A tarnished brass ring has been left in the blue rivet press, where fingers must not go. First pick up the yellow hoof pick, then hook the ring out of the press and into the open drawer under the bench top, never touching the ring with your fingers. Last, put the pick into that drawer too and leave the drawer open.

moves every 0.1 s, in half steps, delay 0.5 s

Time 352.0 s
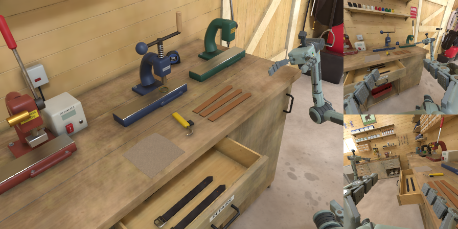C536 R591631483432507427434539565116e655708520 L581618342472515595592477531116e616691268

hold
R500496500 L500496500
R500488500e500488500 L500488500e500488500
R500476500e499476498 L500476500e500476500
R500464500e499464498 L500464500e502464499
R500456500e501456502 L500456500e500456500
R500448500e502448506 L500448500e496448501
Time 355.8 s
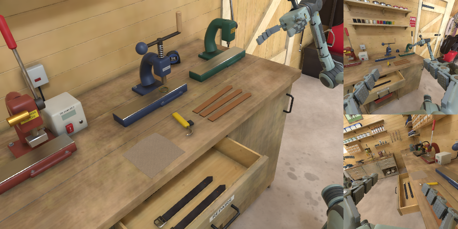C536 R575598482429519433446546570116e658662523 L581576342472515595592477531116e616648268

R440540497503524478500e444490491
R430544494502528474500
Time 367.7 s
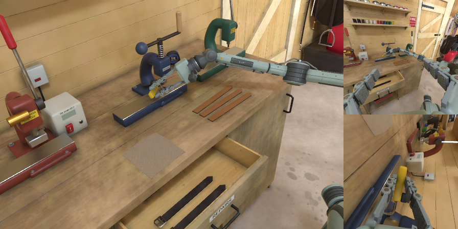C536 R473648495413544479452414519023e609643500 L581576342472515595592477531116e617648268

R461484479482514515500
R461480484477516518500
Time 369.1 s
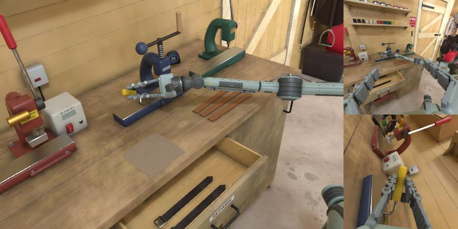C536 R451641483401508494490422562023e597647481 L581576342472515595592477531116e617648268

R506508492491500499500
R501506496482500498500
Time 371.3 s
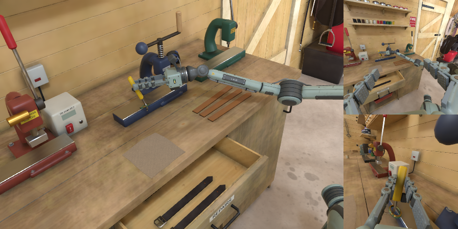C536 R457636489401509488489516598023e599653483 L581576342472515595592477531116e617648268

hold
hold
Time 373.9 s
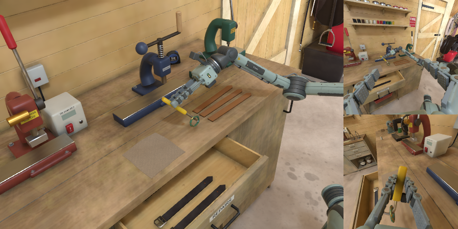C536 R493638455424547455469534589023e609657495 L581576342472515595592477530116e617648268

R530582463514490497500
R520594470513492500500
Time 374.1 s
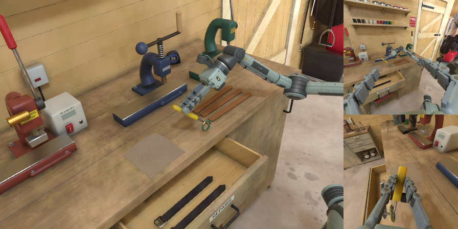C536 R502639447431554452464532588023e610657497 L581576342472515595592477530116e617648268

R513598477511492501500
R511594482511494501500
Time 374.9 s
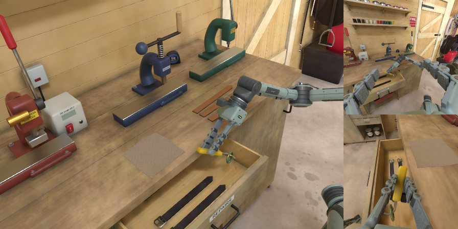C536 R518670429442567454452518586023e617669498 L581576342472515595592477531116e617648268

R512516479531500517500
R512512479531500517500
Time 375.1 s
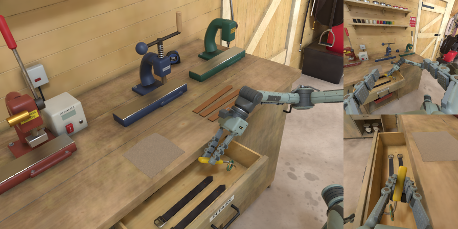C536 R519679428441568456451514586023e620672498 L581576342472515595592477531116e617648268

R510510480528500514500
R509508484520500510500
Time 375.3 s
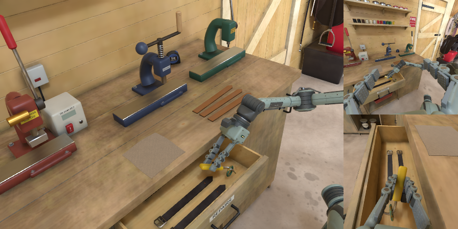C536 R520685427438568461451506587023e621674498 L581576342472515595592477531116e617648268

R507504489513500508500
hold
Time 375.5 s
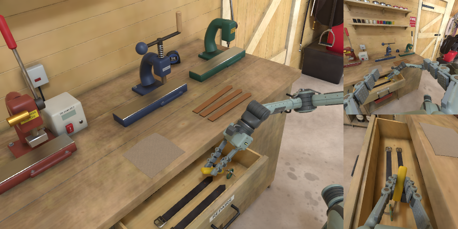C536 R521687425434568468451493587023e621675497 L581576342472515595592477531116e617648268

hold
hold
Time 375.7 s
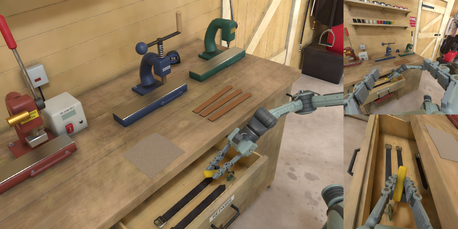C536 R522689423430567476452480585023e620676496 L581576342472515595592477531116e617648268

R496504499500498494500
R488512496502496487500
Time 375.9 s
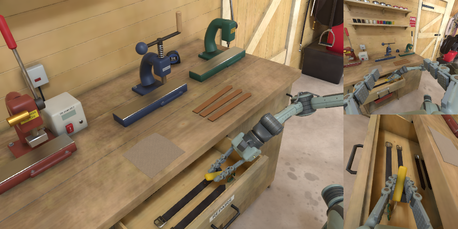C536 R523690421427566481453472584023e619677494 L581576342472515595592477531116e617648268

R480520492502496476500
R475528487503494465500
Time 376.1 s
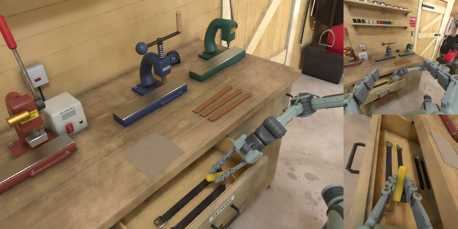C536 R523690420425565484454467583023e619677494 L581576342472515595592477531116e617648268

R470532485503490459500
R468534486504490456500
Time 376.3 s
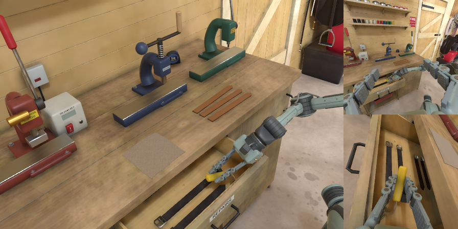C536 R523690420426565484454468583023e619677494 L581576342472515595592477531116e617648268

R468532486504492456500
R470530485503492459500
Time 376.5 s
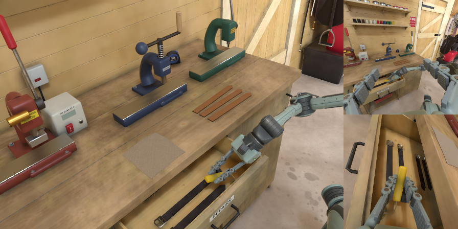C536 R522691420429568483451470582023e617676492 L581576342472515595592477531116e617648268

R474528486502492468500
R480526490501496478500
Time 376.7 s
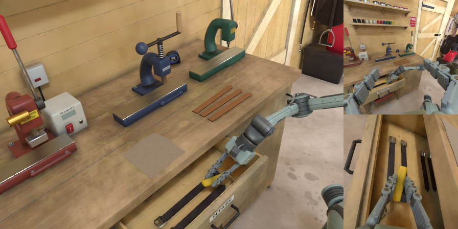C536 R519694419439577482446475580023e612674488 L581576342472515595592477531116e617648268

R487522494503498489500
R492514496
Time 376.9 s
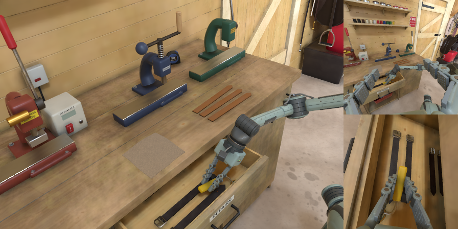C536 R517697417450584481440482578023e606670482 L581576342472515595592477531116e617648268

hold
R500502500
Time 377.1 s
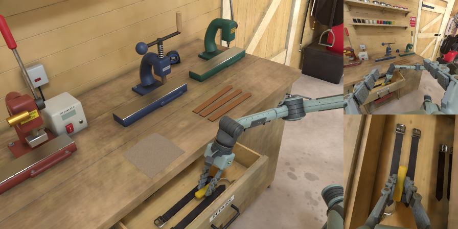C536 R512702415469593481434494575023e599665473 L581576342472515595592477531116e617648268

hold
hold
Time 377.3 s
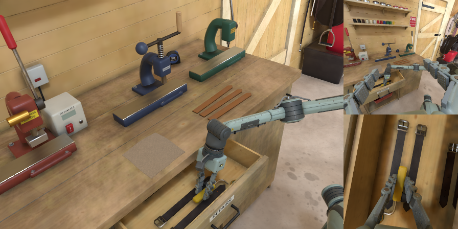C536 R510705414479596481433500574023e596663467 L581576342472515595592477531116e617648268

R500500500500500500523
hold
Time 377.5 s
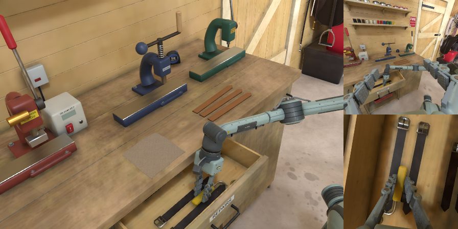C536 R509706413480596481432500573023e595662465 L581576342472515595592477531116e617648268

hold
hold
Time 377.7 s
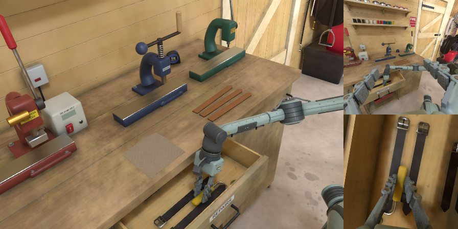C536 R509706413480596481432500574023e595662465 L581576342472515595592477531116e617648268

hold
hold
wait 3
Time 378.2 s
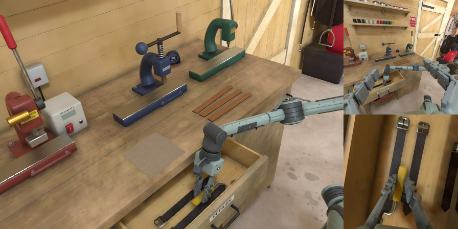C536 R509706413480596481432500574023e595662465 L581576342472515595592477531116e617648268

R501492502
R501480502
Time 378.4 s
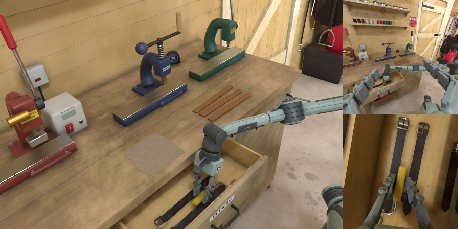C536 R509706413480596481432500574037e595662465 L581576342472515595592477531116e617648268

R501464502
R503450501501502502503
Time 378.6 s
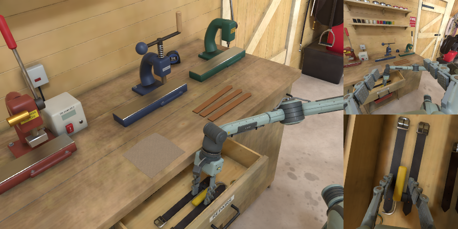C536 R509706413480596481432500574046e595662465 L581576342472515595592477531116e617648268

R509438501500502506500e503492514
R515434501498502513510
R523434499499504523500
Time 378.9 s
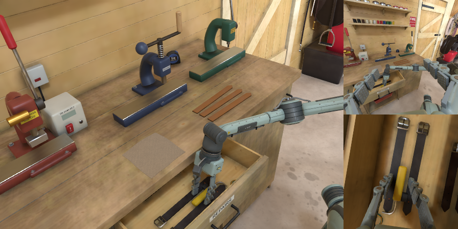C536 R509706413480596481432500574046e595662465 L581576342472515595592477531116e617648268

R531432498501506529511
R535430497500506532500
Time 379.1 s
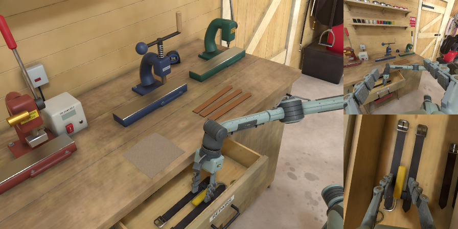C536 R509702413480596481432500574046e594661466 L581576342472515595592477531116e617648268

R532430496499506534507
R530434496500506532500
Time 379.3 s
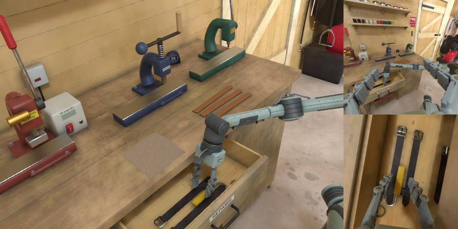C536 R510695413477596482433498574046e594659467 L581576342472515595592477531116e617648268

R528438497501506527503
R522454497499504522500
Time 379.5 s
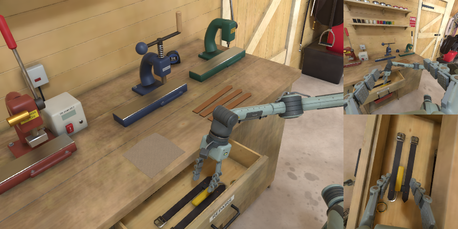C536 R513688414469593482434493575056e596660472 L581576342472515595592477530116e617648268

R514472497498502513500
R504488501500502506500
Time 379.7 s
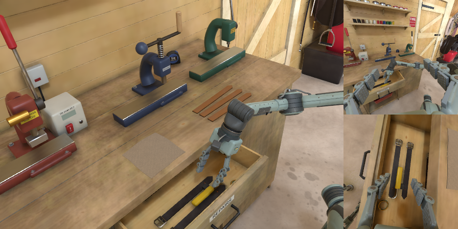C536 R515682413460590483437486576062e599661477 L581576342472515595592477530116e617648268

hold
R500500500
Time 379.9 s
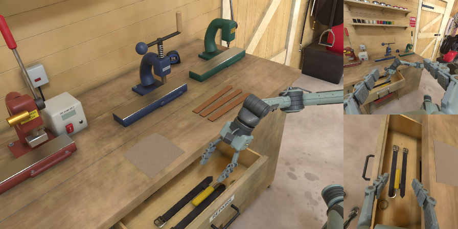C536 R520673413446582484442477578068e601661481 L581576342472515595592477530116e617648268

hold
hold
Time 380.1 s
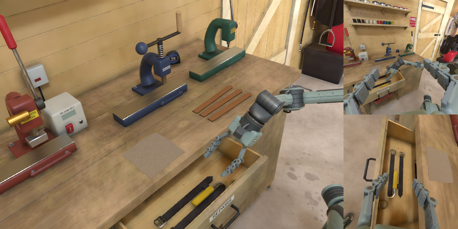C536 R523667412438577485446472579070e602661484 L581576342472515595592477530116e617648268

hold
hold
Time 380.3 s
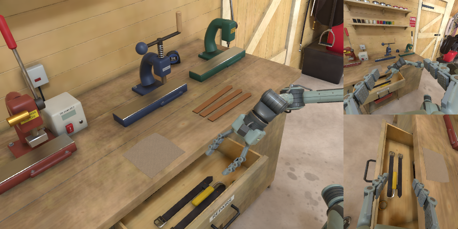C536 R523666412436575485447471580070e603661484 L581576342472515595592477530116e617648268

hold
hold
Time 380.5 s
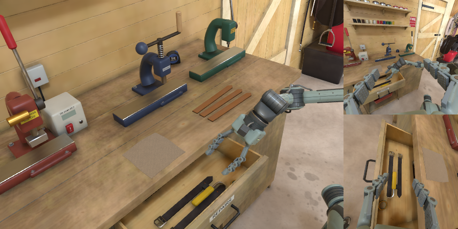C536 R523666412436575486447470580070e603661484 L581576342472515595592477531116e617648268

hold
hold
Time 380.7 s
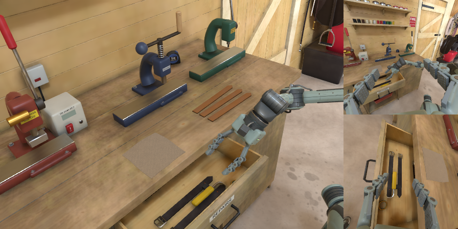C536 R523666412436575485447470580070e603661484 L581576342472515595592477531116e617648268

hold
hold
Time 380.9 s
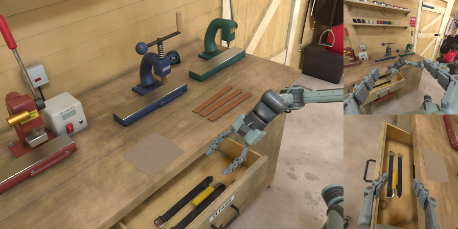C536 R523666412436575485447470580070e603661484 L581576342472515595592477531116e617648268

hold
hold
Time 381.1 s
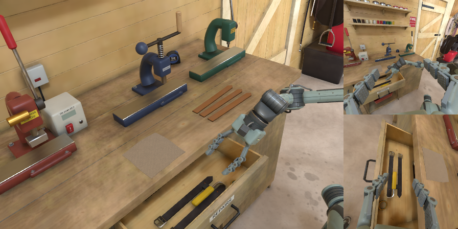C536 R523666412436575485447470580070e603661484 L581576342472515595592477531116e617648268

done
